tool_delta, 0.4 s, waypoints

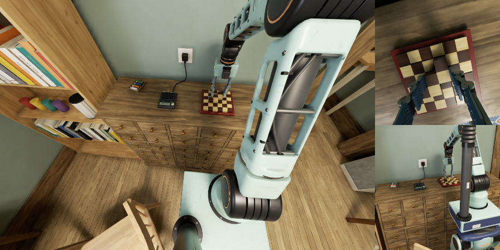R 172 485 522, 0 100 0, 100 0 -9, 50. Base. Head 6 57. Camera 547, 0 84 54, 100 0 0

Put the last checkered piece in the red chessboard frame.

R500500508500501500490 B500500500
